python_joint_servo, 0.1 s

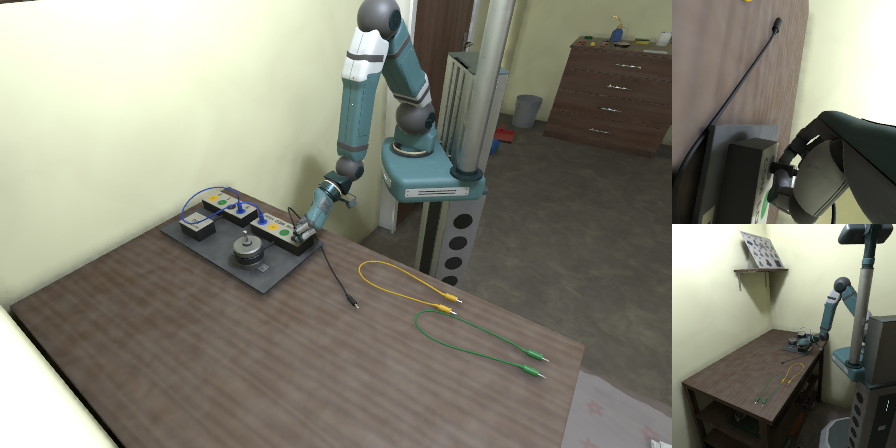R joints -43 28 142 -54 -59, 426 317 60, 78 2 -63, 5 99 9, 1, tips 16 34 107, 18 55 110, 7 45 63. Torso joints 621. Base. Camera 327 1087 667, -2 -80 -60, -100 3 -2
arm.servo_j([-0.757, 0.490, 2.485, -0.941, -1.038])
arm.gripper.move(0.001)
arm.move_thumb(0.016, 0.034, 0.107)
arm.move_index(0.018, 0.055, 0.110)
arm.move_middle(0.007, 0.045, 0.063)
torso.move(0.621)
base.move(0.000, 0.000, 0.000)

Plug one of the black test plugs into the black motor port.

arm.servo_j([-0.757, 0.482, 2.488, -0.938, -1.037])
arm.gripper.move(0.000)
arm.move_thumb(0.021, 0.055, 0.093)
arm.move_index(0.025, 0.030, 0.090)
